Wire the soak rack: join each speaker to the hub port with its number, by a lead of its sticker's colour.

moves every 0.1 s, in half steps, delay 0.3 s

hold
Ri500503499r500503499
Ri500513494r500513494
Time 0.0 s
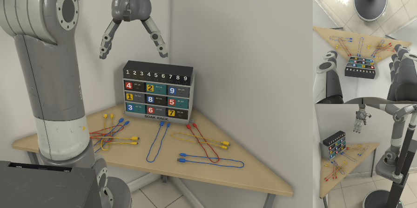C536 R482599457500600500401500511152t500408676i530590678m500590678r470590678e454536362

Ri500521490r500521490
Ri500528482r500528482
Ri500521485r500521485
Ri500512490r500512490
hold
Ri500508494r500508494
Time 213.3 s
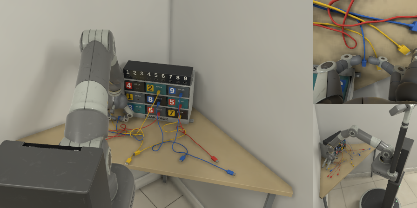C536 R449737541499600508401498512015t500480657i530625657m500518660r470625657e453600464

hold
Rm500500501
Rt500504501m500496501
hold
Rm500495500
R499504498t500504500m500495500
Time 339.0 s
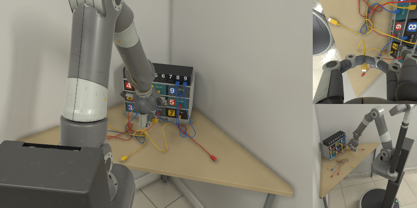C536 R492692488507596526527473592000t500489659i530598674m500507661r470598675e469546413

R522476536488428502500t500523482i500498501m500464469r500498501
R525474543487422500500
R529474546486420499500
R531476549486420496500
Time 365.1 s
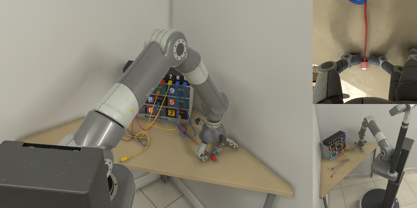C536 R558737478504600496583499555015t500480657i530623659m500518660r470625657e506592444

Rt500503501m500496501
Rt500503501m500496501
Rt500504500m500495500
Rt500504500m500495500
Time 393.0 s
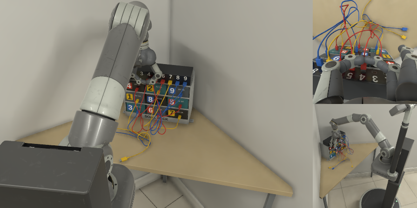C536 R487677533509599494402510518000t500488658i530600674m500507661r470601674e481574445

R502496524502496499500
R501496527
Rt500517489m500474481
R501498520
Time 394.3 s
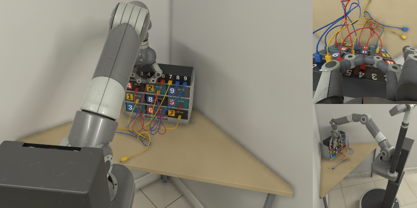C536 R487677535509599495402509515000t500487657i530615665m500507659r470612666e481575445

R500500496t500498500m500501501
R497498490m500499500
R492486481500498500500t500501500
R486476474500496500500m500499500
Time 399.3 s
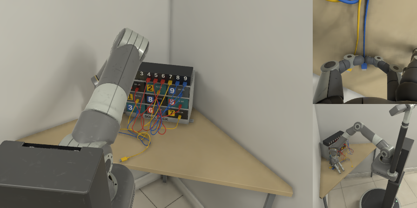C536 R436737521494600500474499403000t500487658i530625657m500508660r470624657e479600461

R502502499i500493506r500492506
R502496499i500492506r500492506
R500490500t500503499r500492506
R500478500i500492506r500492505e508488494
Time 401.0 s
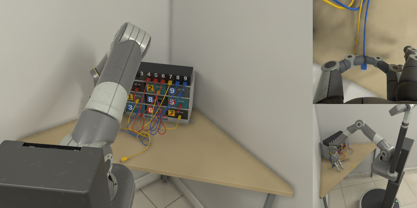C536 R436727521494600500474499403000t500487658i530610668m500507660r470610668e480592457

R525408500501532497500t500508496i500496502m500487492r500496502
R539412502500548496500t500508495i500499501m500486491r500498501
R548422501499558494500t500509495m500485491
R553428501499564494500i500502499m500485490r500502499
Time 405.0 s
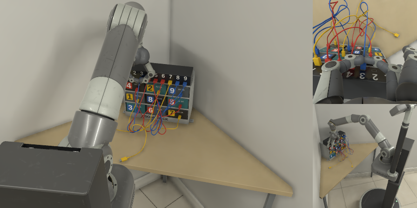C536 R479677536504600495402505518000t500488659i530608669m500506661r470607669e479577447

Ri500498501m500477483
R503496519
R501498511t500510493i500504497m500484488r500504498
R501500502t500500497i500513491m500500495r500509494
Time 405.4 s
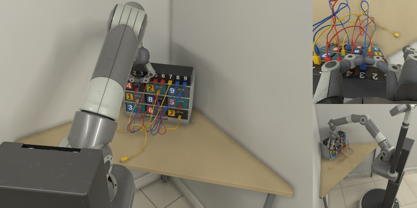C536 R479677537505600495402506517000t500488659i530607670m500506661r470607670e479576447

Rt500493500i500518487m500511499r500511492
Rt500491500m500513499r500512491
R499498503t500491501m500513501r500513489
Rm500506501r500509492
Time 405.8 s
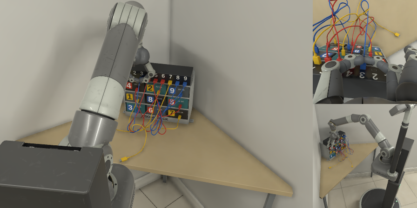C536 R479678536505600496402506518000t500487657i530616663m500508659r470613666e479575446

R499500498t500499500m500501501r500507493
R500498491m500499500r500503498
R496486480500504500500r500500501
R491474466500512500500
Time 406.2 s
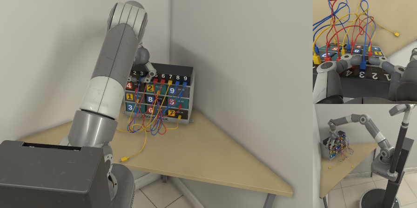C536 R479677537505600496402506518017t500479658i530624658m500519660r470625656e479575446

R485470451500526500500
R482474437500540500500
R478480425501554502500
R475484418501566502500
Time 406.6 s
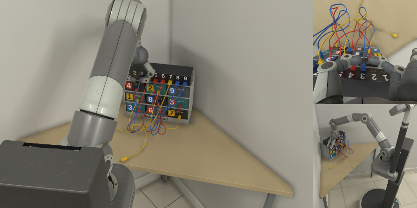C536 R477673529505600496404506528016t500480658i530624657m500519660r470624657e478568441

R476490420500572500500
R476498425502574499500
R476504429502574499500
R481506431500576500500
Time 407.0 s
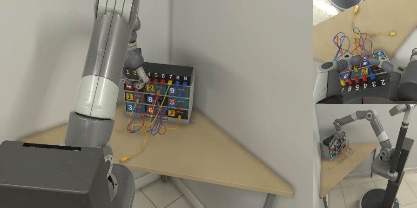C536 R472670512502600496428504569016t500480658i530624657m500519660r470623658e474556428

R484510436500578500500
R486516444500578500500
R487520450500578500500
R490526456499580498500
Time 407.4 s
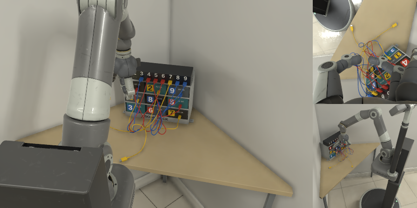C536 R467671497501600497478503598016t500480658i530624657m500519660r470623658e468548417

R493532461499580498500
R496536468501580497500
R498540471501580497500e496502505
R499542473499580498500
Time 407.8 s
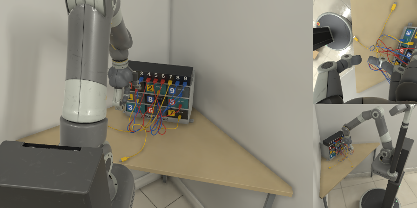C536 R465677487500600497538503592016t500480658i530624657m500519660r470623658e463545413

R502546478499580498500
R502548483499578498500
R503550485499578498500
R504550486499580498500
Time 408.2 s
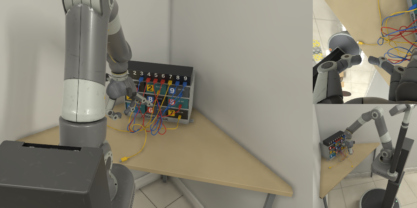C536 R465686482500600497585502553015t500480658i530624657m500519660r470623658e462546415

R505552488499580498500
R506554490499580498500
R506556490497578499500
R506556490497578499500
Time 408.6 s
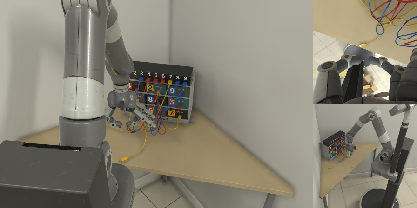C536 R466698479499600496600501495015t500480658i530624657m500519660r470623658e459550422

R507556492497576499500
R505556493499572498500
R506552494499562498500
R504546495500550500500
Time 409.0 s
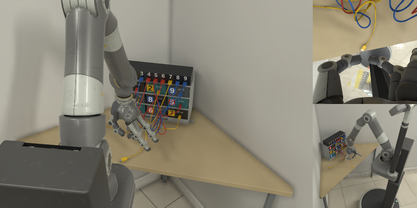C536 R467710477497600495580500439015t500480658i530624657m500519660r470623658e456556432

R504538498500532500500
R504528498500518500500
R502514499
hold
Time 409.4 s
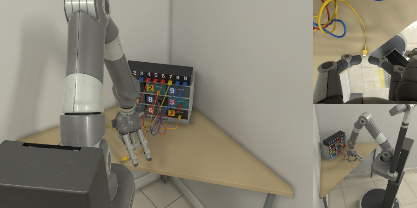C536 R468721476495600496551499414015t500480658i530624657m500519660r470623658e456563439

R499500498
R500500500500500500500
R500504500
R499522498500498500500
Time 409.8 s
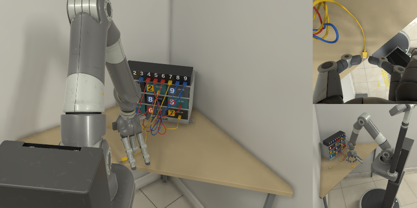C536 R468723475495600496548499412015t500480658i530624657m500519660r470623658e456564440

R498542496
R496550497502498499500
R498548496502498499500
R498538496
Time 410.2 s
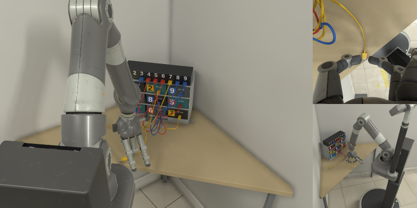C536 R468726475495600496548499412015t500480658i530624657m500519660r470623658e456565442

R500528500
R500518500
R499510498
R500504500
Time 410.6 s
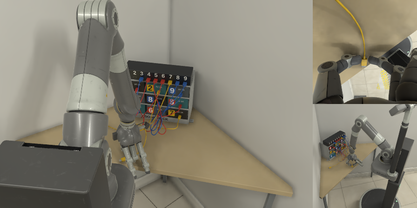C536 R468736475496600496549499413015t500480658i530624657m500519660r470623658e459573449

hold
hold
Rt500504500m500495500
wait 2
R501502497t500503501m500496501
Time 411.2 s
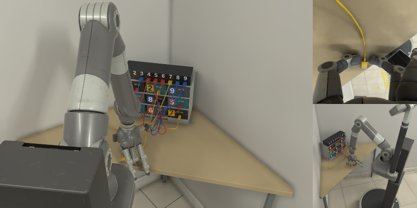C536 R468737475496600497549499413014t500480657i530624657m500518660r470623658e460574450

Rt500503501m500496501
Rm500496501
Rt500504500m500495500
Rt500504500m500496500
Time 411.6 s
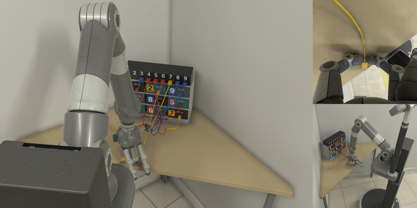C536 R468737475496600497549499413004t500485658i530624657m500512660r470623658e460574449

hold
Rt500500499m500498499r500501499
Rt500502498i500495504m500495497r500498502
Rt500502499i500493506r500495505
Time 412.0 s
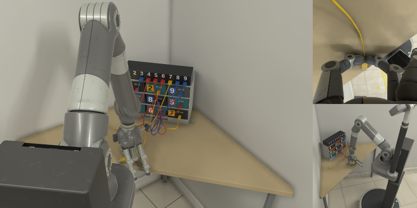C536 R468737475496600497549499413000t500488658i530624657m500509660r470623658e460574449

R500500500i500493506m500495498r500493506
R500494500i500492506r500493505
R499484498i500492506r500494505e502486490
R499474498t500501500i500493505m500497499r500496503
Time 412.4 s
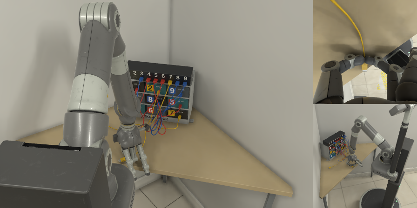C536 R468737475496600497549499413000t500487657i530619662m500508659r470619662e460574450

R500468500i500494504r500496502
R501466502i500498501r500500499
R500474500r500500499
R500488500r500499501
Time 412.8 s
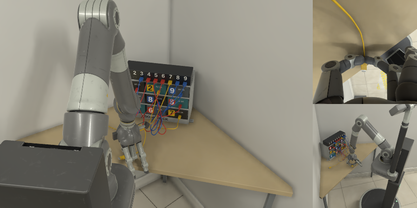C536 R468732475496600497549499413000t500487658i530610668m500507660r470612667e459570446

R500498500
R500500500
hold
R500492500499496498500t500503498i500502499m500495497r500501499
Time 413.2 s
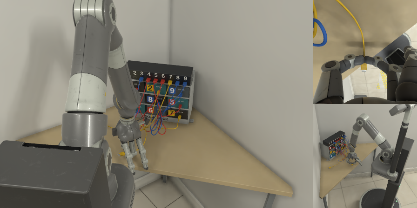C536 R468729475496600497549499413000t500487658i530610668m500507660r470612667e458568444

R499480503496490497500i500503498r500502498
R496468505493478495500i500503498r500503497
R495460507488464490500i500503498r500503498
R491456509485450485500r500503498
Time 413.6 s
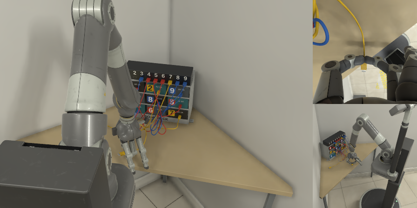C536 R468727475497600495552498415000t500487658i530611667m500507660r470611668e456567443

R489450513485438481500i500502498
R488446516489428479500i500502499r500502499
R490446515490424478500i500502498e445478461
R490446515494422480500r500502499
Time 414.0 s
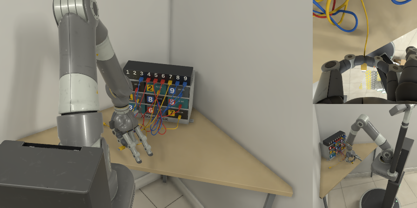C536 R466717477510599487578484440000t500487658i530614665m500507660r470614665e443563439

R488446516499422485500i500503497r500501499
R489448517502422490500r500501499
R490448519502420495500r500501499
R492450520502420499500i500507494
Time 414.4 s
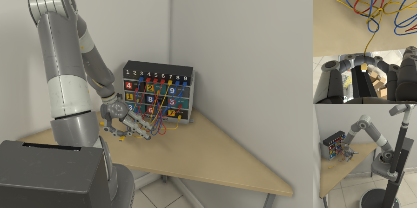C536 R465707480528596493595472486000t500487658i530613667m500507660r470617664e435559432

R492452520502420504500
R495458521500424504500
R496462522498432505500
R496466522498436505500
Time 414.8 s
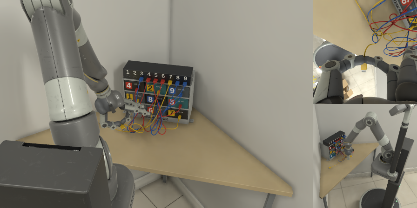C536 R462694485527595515581469549000t500487658i530615665m500507660r470617663e440548417

R498470522497440506500
R498474522496444505500
R500476525496446505500
R501480527493446504500
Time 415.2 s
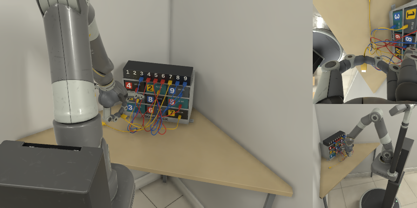C536 R461686490513596524548472583000t500487658i530615665m500507660r470617663e452544410

R502482526491444505500
R503484530489442506500
R505484536488436504500
R507484544487430500500
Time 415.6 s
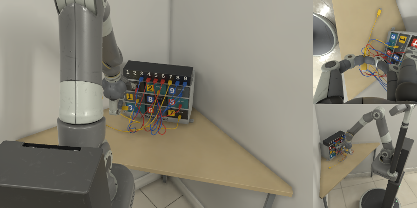C536 R461682495501597522510478597000t500487658i530615665m500507660r470617663e462544410

R510488549486426499500
R513492554485424497500
R515496558486424494500
R514498560486424491500
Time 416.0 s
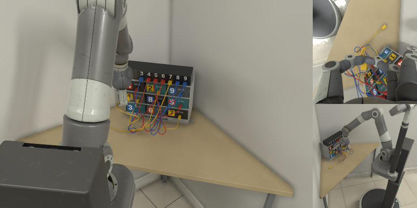C536 R462678504492599510460488591000t500487658i530615665m500507660r470617663e472550419

R516500564488426490500
R518500568490432490500
R517502566494444489500
R514502560498458492500
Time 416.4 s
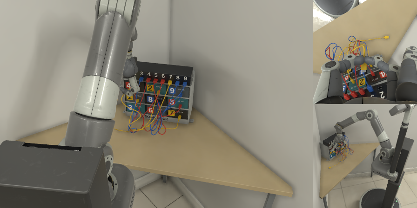C536 R466677517496600495416499555000t500487658i530615665m500507660r470617663e477562434

R511502546500476496500
R509500534499490498500
R505500518500496500500
R501500506
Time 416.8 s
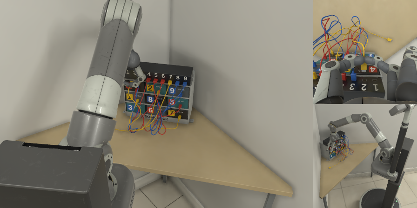C536 R469678529504600492404506526000t500487658i530615665m500507660r470617663e476570443

R500498500502500499500i500505496r500499501
Ri500504496
R501500502r500498501
R504500512502500504500
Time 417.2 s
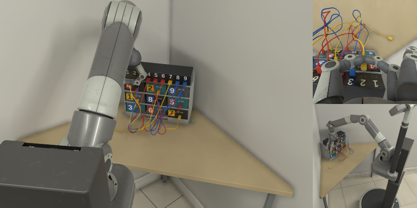C536 R470678532504600491403506523000t500487658i530615665m500507660r470617663e475574447

R506500520503500505500
R507500517502500504500
R503500510
R499498507
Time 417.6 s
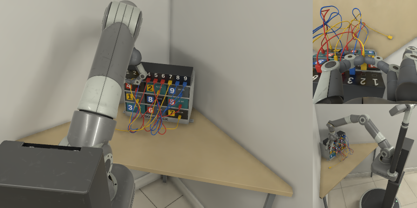C536 R470678535502600493403504523000t500487658i530614666m500507660r470615664e476575447

R500500504
R501500506502500499500
R500496504504500498500i500505496r500499501
R500494504
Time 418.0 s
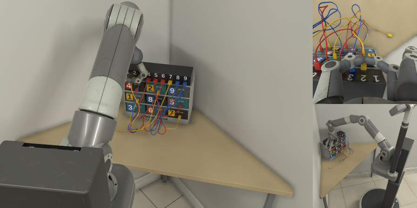C536 R470678536502600493403503523000t500487658i530614666m500507660r470615664e476577449

R501494506503498496500r500500501
Ri500505496r500501499
R502496508504500498500i500505496
R504496512r500503497
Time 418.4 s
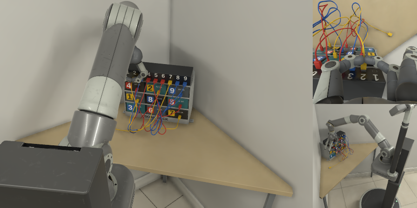C536 R470677537503600494403505523000t500487658i530615665m500507660r470615665e476576448

R505496518t500504498m500494497
R504500520i500501499m500493496
R504500520t500505497m500492495r500506495
R505498518
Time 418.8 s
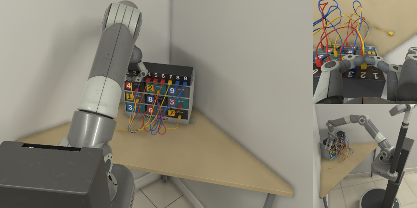C536 R471677538504600495403505523000t500487658i530619662m500507660r470612667e475576448

Rt500506496i500501499m500490494
hold
Rt500507496m500489493r500504497
hold
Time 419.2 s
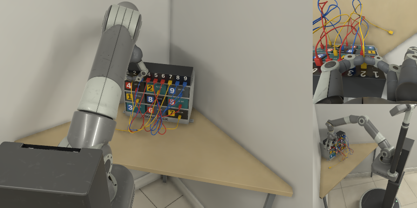C536 R471677539504600495403505524000t500487658i530617664m500507660r470614666e475577449

Rt500508495i500502498m500488492
hold
Rt500509495i500502498m500486491
R503498514t500508495i500505496m500488492
